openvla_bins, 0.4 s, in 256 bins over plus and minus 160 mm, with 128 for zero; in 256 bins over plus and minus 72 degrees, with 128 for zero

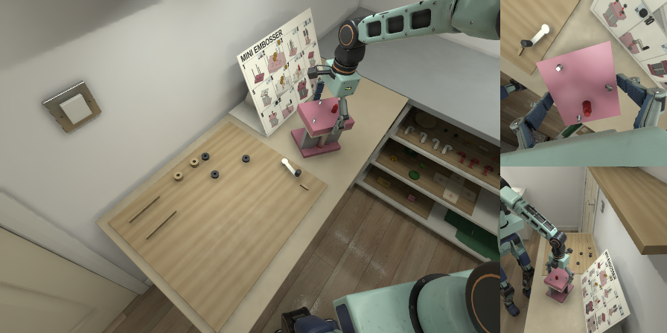R 243 -163 860, -4 56 83, -29 -80 52, 134. Base. Camera 743, 4 -56 -83

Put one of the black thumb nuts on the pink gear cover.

128 118 114 128 128 128 248 128 128 128
